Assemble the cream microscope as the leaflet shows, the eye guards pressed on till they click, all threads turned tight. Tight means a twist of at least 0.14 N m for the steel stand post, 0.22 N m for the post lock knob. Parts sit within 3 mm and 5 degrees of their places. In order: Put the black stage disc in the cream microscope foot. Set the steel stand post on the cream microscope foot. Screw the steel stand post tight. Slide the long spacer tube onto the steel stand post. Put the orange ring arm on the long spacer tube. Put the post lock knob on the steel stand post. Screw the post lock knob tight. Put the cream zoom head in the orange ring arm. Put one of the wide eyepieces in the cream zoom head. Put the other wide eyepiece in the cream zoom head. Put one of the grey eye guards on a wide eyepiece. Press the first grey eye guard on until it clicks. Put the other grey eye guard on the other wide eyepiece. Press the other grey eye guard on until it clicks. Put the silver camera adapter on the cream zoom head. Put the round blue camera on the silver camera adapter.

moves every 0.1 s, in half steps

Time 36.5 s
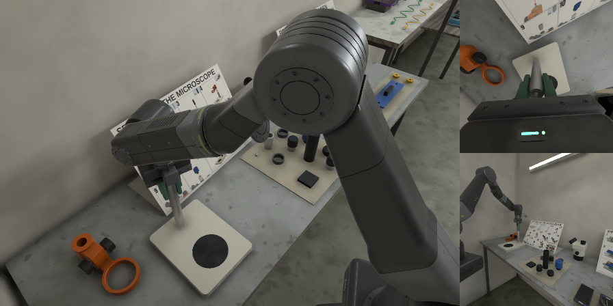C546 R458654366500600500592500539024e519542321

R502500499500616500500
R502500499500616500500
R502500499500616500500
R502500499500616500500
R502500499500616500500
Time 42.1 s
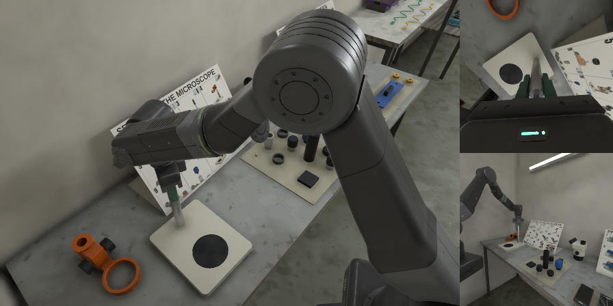C546 R458654366500600500473500596024e519542321

R502498499500614500500
R502498499500616500500
R502498499500616500500
R502498499500616500500
R502498499500616500500
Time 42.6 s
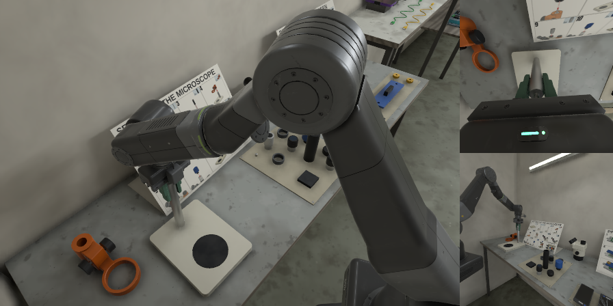C546 R458654366500600500574500567024e519542321

R502498499500616500500
R502498499500616500500
R502498499500616500500
R502498499500616500500
R502498499500616500500
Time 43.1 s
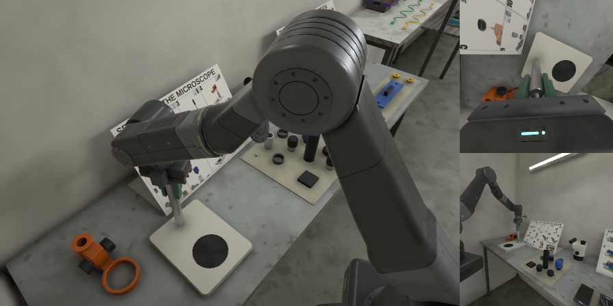C546 R458655366500600500593500463024e519542321

R502498499500614500500
R502498499500614500500
R502498499500616500500
R502498499500616500500
R502498499500608500500
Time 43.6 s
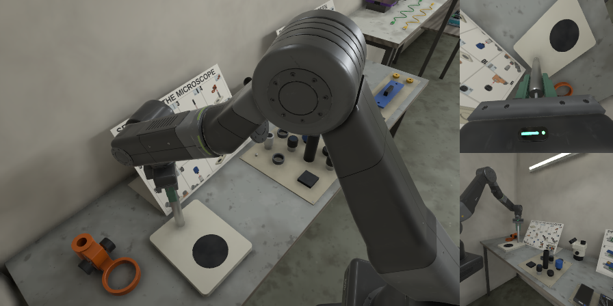C546 R458655366500600500509500400024e519542321

R502498499500566500500
R502498499500522500500
R502498499500504500500
hold
R502498499500500500513
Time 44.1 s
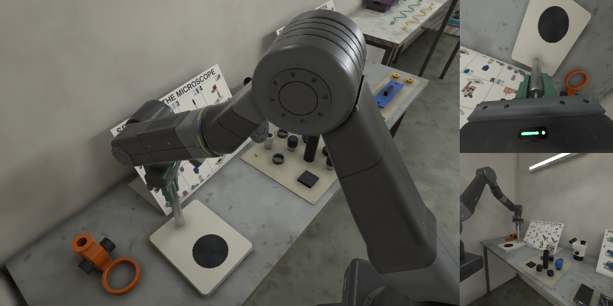C546 R458655366500600500479500402024e519542321

hold
hold
hold
R502498499500492500500
R502498499500450500500
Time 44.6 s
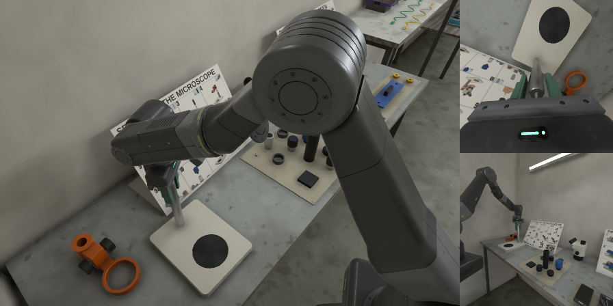C546 R458654366500600500487500401037e519542321

R502500499500408500500
R501500497500388500500
R501498497500384500500
R502498499500384500500
R502498499500384500500
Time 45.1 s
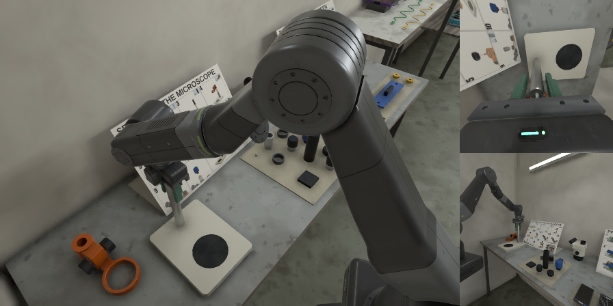C546 R458655366500600500581500441037e519542321

R502498499500384500500
R502498499500386500500
R502500499500386500500
R502500499500384500500
R502498499500384500500
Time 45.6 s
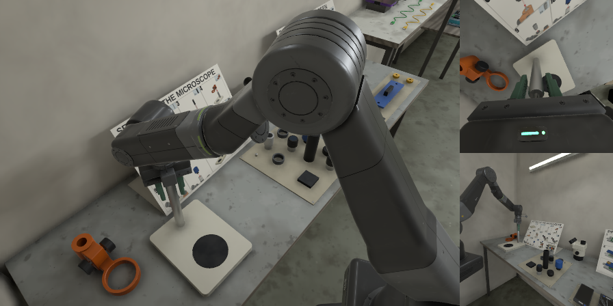C546 R458655366500600500589500546037e519542321

R502498499500384500500
R501498497499384498500
R501498497499384498500
R502498499500386500500
R502498499500386500500
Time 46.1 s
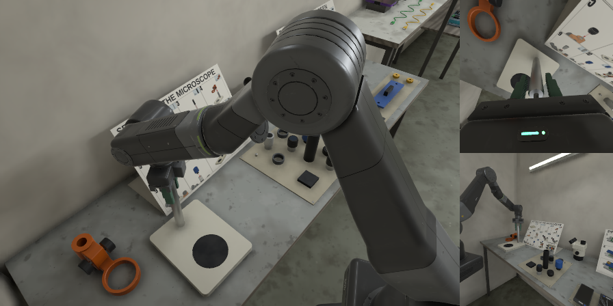C546 R458655366500600500499500600037e519542321

R502498499500384500500
R502500499500384500500
R502500499500384500500
R502498499500384500500
R501498497500384500500
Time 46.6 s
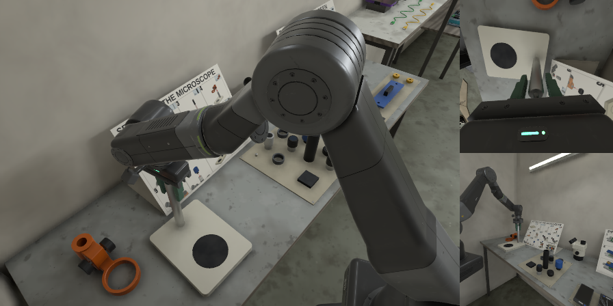C546 R458655366500600500410500543037e519543321

R501498497500386500500
R502498499500386500500
R502498499498392501462
R502498499498432501500
hold
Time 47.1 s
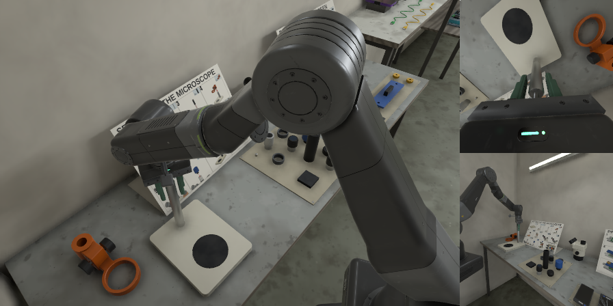C546 R458654366500600500408500461037e519543321

hold
hold
hold
R502500499500508500500
R502500499502548499500
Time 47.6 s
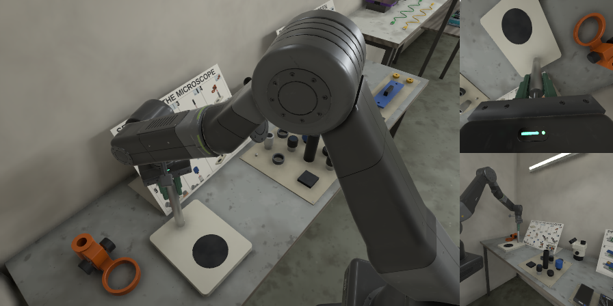C546 R458654366500600500405500468024e519543321

R502500499502592499500
R502500499502612499500
R502500499502616499500
R502500499502616499500
R502500499502616499500
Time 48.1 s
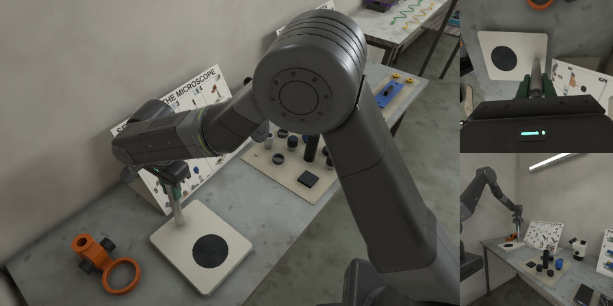C546 R458655366500600500426500568024e519542321

R502500499502616499500
R502500499501616497500
R502500499499614498500
R502500499499614498500
R502500499499616498500
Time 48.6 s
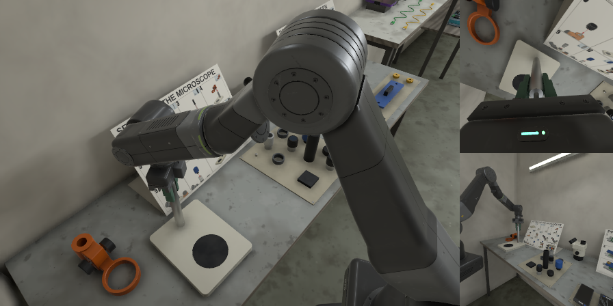C546 R458655366500600500527500596024e519542321

R502500499499616498500
R502500499499616498500
R502500499499616498500
R502500499499616498500
R502500499500616500500
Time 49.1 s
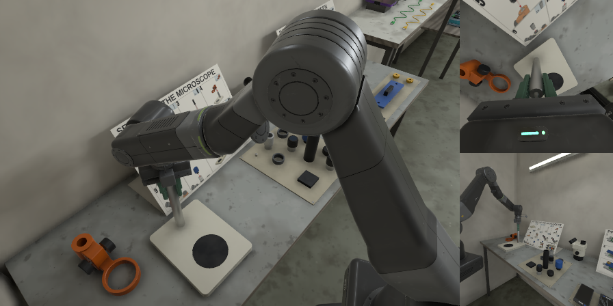C546 R458655366500600500598500518024e519542321

R502500499500616500500
R502500499500616500500
R502500499500616500500
R502500499500616500500
R502500499500616500500
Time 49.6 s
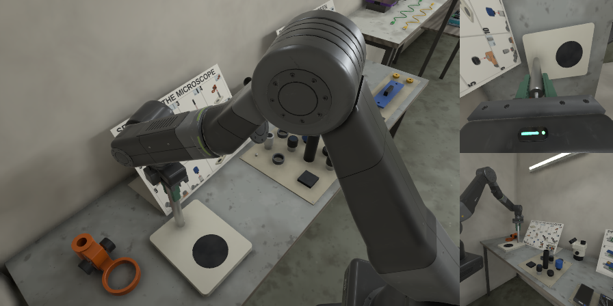C546 R458655366500600500560500420024e519543321

R502500499500614500500
R502500499500614500500
R502500499500608500500
R502500499500568500500
hold
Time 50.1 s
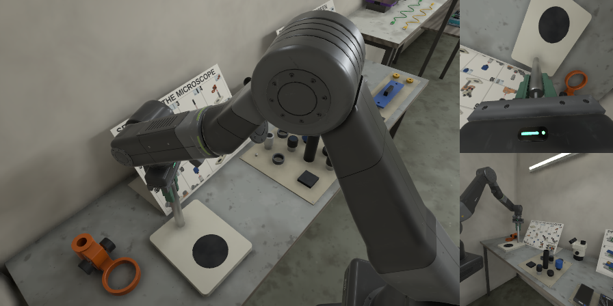C546 R458655366500600500479500402024e519543321

hold
R502498499500500500500
R502498499500500500513
hold
hold
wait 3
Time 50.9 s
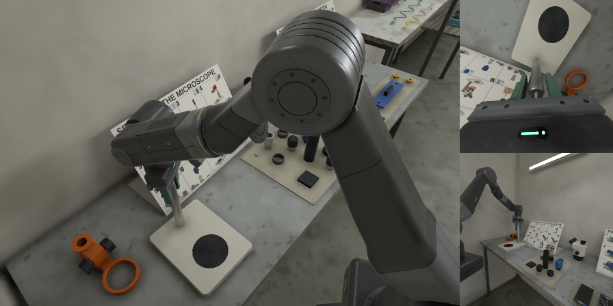C546 R458655366500600500479500402037e519543321

R502500499500492500500
R502500499500450500500
R502498499500408500500
R502498499500388500500
R501498497500384500500
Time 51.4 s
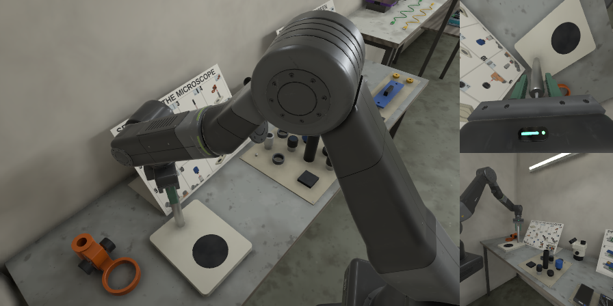C546 R458655366500600500537500407037e519543321

R501500497498384501500
R502498499498386501500
R502498499500386500500
R502498499500384500500
R502500499500384500500
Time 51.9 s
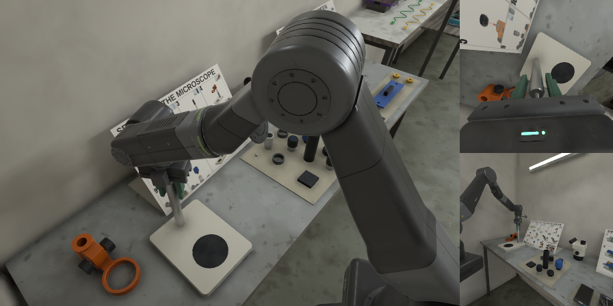C546 R458655366500600500600500492037e519543321

R502500499500384500500
R502498499500384500500
R502498499500384500500
R502498499500384500500
R501498497500386500500
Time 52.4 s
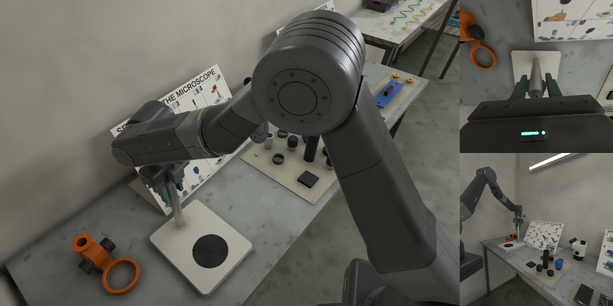C546 R458655366500600500551500586037e519543321

R501498497500386500500
R502498499500384500500
R502498499500384500500
R502498499500384500500
R502500499500384500500
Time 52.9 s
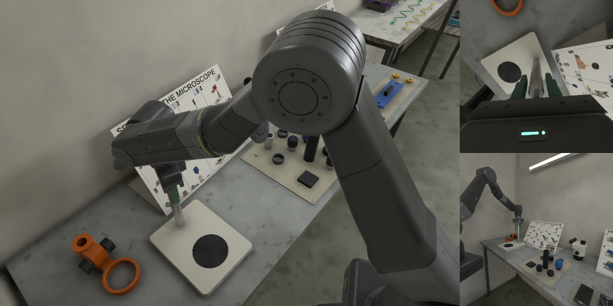C546 R458655366500600500446500584037e519542321

R502500499500384500500
R502498499500386500500
R502498499500386500500
R502498499500384500500
R501498497500392500462
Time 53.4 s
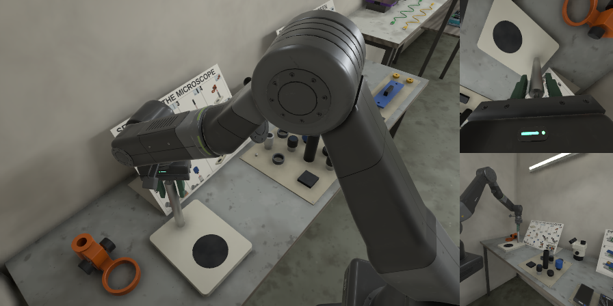C546 R458655366500600500401500490037e519543321

R501498497500434500500
R502498499500478500500
hold
hold
R502500499500500500500
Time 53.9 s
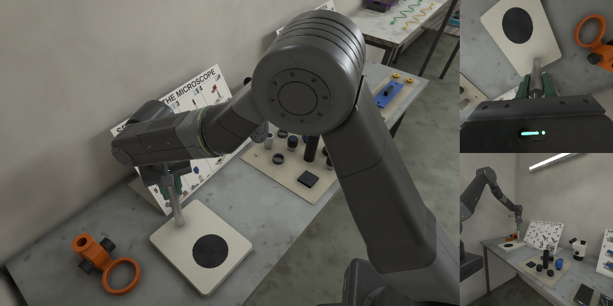C546 R458655366500600500408500461025e519543321

R502500499500508500500
R502500499500550500500
R502500499500592500500
R502500499500612500500
R502500499500616500500
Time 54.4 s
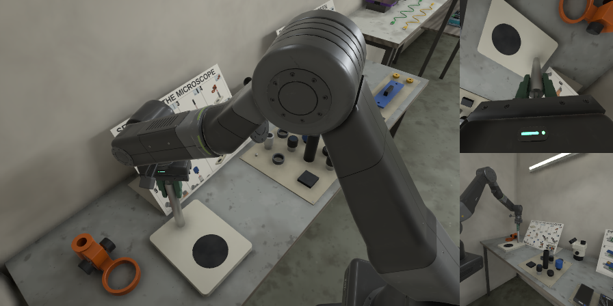C546 R458655366500600500402500519024e519543321

R502500499500616500500
R502500499500616500500
R502500499500614500500
R502500499500614500500
R502500499500616500500
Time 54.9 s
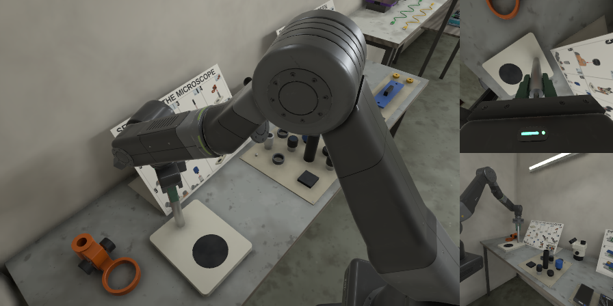C546 R458655366500600500473500596024e519542321

R502500499500616500500
R502500499500616500500
R502500499500616500500
R502500499500616500500
R502500499500616500500
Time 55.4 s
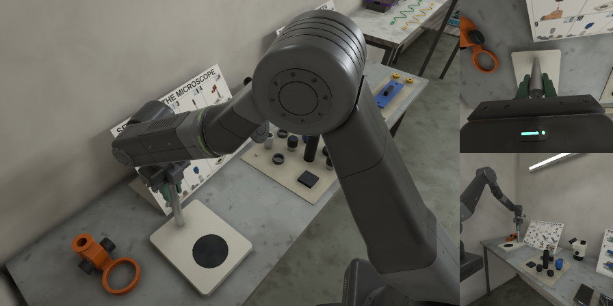C546 R458655366500600500574500567024e519542321

R502500499500616500500
R502500499500616500500
R502500499500616500500
R502500499500614500500
R502500499500614500500
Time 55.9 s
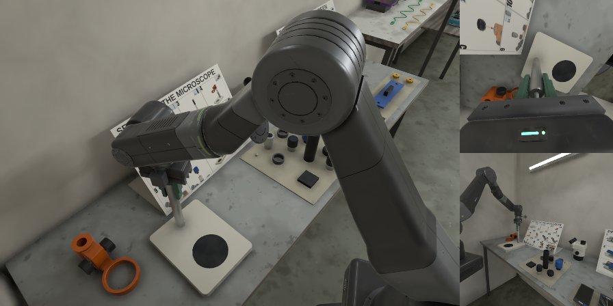C546 R458655366500600500593500464024e519543321

R502500499500616500500
R502500499500616500500
R502500499500616500500
R502500499500616500500
R502500499500610500500
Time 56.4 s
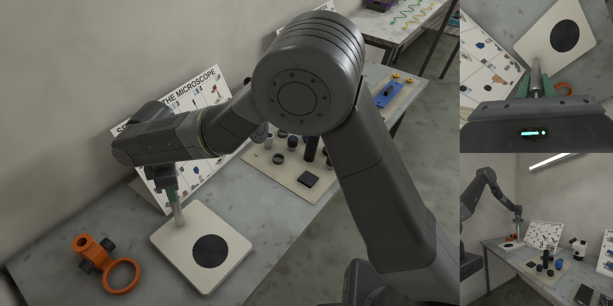C546 R458655366500600500510500401024e519543321

R502500499500570500500
hold
hold
hold
R502500499500504500513
hold
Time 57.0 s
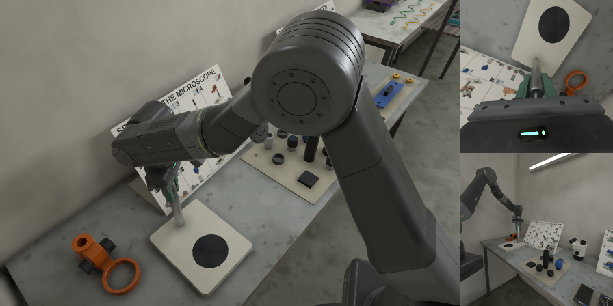C546 R458655366500600500480500402024e519543321

R502500499500502500500
hold
hold
hold
hold
hold
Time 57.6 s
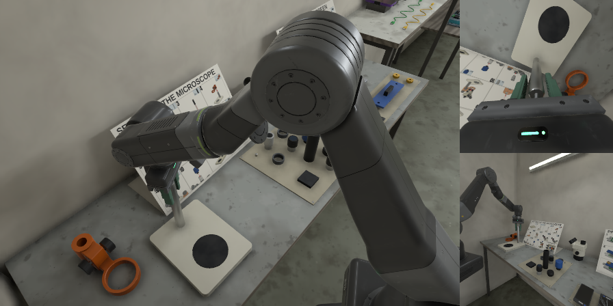C546 R458655366500600500479500402037e519543321

R502476499
R502454499
R502442499
R502440499
R501440497
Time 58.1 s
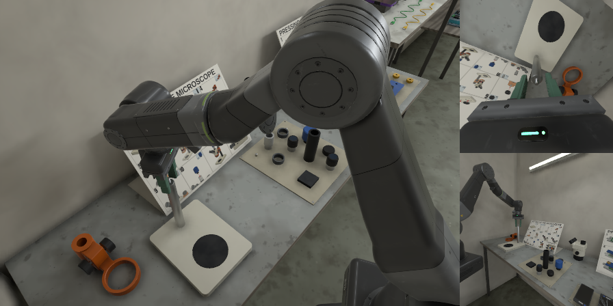C546 R458642366500600500479500402037e523539319

R502440499
R505446502
R516456509499498503500
R540470522498496505500
R564482536498494507500
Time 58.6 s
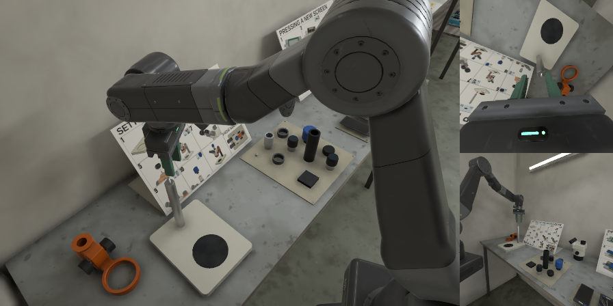C546 R464631369497600499481499402037e531534318

R583494549497490510500
R597504556496488512527
R600514560497488514500
R599518558497488516500
R597520556497486516500
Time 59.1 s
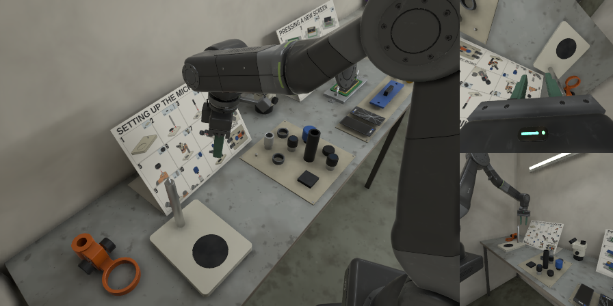C546 R490634385484599495493494400047e546529323

R597520556499486515500
R597522556499486515500
R599522556498486518500
R597520556498486518500
R597520556500484517500
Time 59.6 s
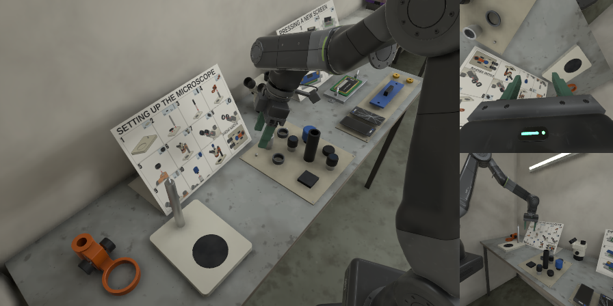C546 R517640401469595490508492401064e557529334

R597520556500484517500
R597522556500486519500
R596520555502488518500
R596520555502488516500
R597522556501488515500
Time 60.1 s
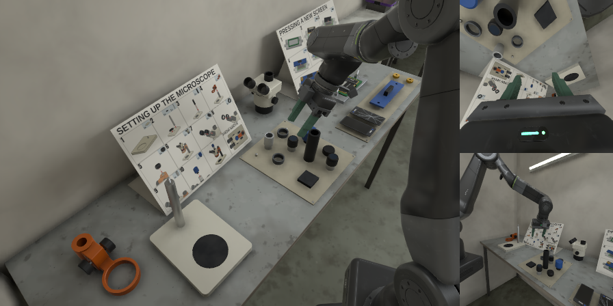C546 R544646418455588485522495403064e569536350

R597524556501488515500
R592524554503490514500
R586524550502492512500
R567522539501494508500
R546520528502496506500
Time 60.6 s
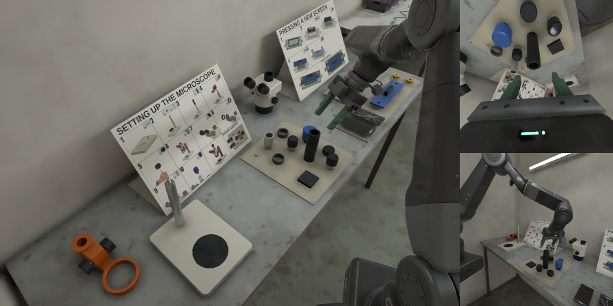C546 R567653431447583482530499405064e582547367

R524516515501498504500
R511512507
R503508501
hold
R499498498
hold
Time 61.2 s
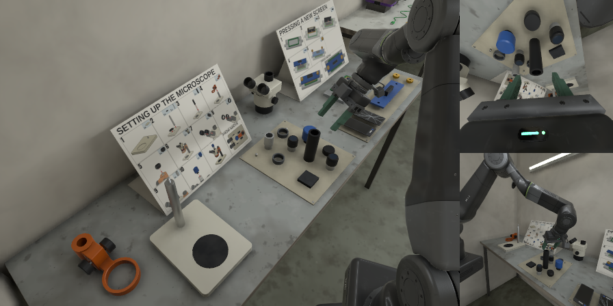C546 R569655433446582482531500405064e584551370

hold
hold
hold
R497498497
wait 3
R485522495
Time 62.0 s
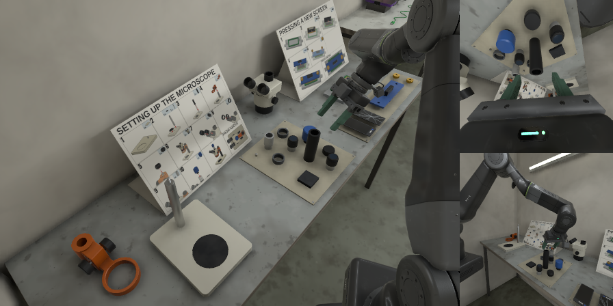C546 R569655433446582482531500405064e584551370

R471544489
R466552487
R467548486
R473538489
R480528490
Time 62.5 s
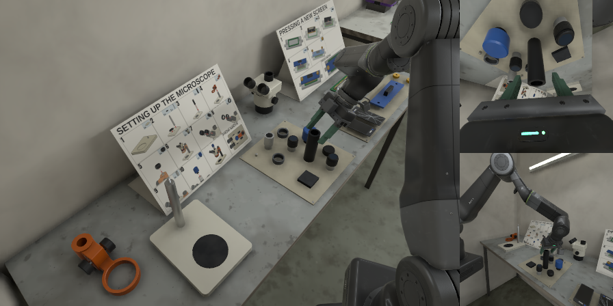C546 R561668430446582482531500405064e580555374

R490514495
R497504497
hold
R501498497500500500460
R501498497500500500460
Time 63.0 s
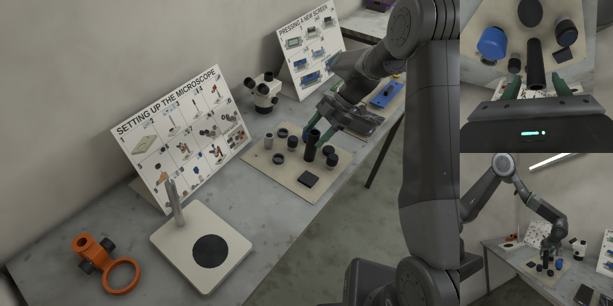C546 R559670430446582482531500405064e579555374

R499498498500500500460
R499498498500500500460
R499498498500500500460
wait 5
R499480498
R494462494500498500500
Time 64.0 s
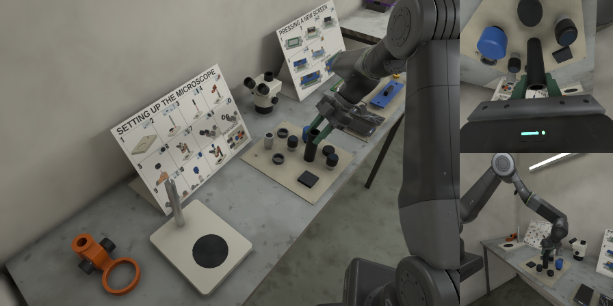C546 R559668430446582482531499405037e579555374

R474452482500494500500
R452448468501490502500
R430442453501486502500
R416436443500482500500
R410438439500480500500
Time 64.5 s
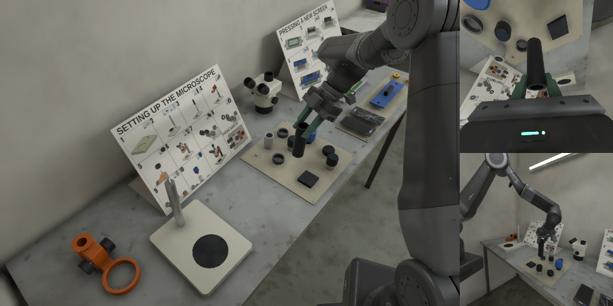C546 R544654420448582476541500409037e571544363

R410440439500478500500
R407440438500476500500
R407442438500476500500
R409442437501474502500
R409442437499474503500
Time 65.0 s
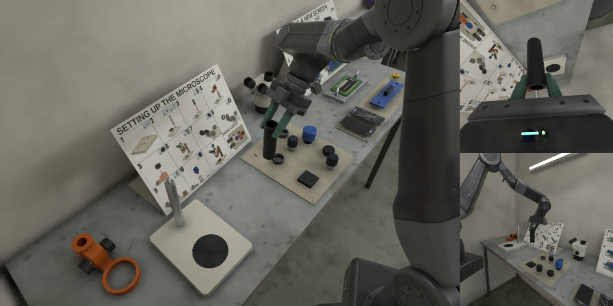C546 R519638403455582466561500421037e560536348

R409442437498474501500
R410442439500472500500
R410440439501472502500
R409442437501474502500
R409442437500476500500
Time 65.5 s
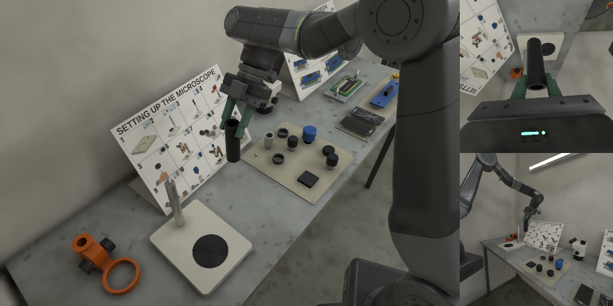C546 R493622387465582455579500439037e550533337

R410442439498476501500
R409444437498478501500
R407450438501480502500
R413458440501482502500
R423470447498484501500
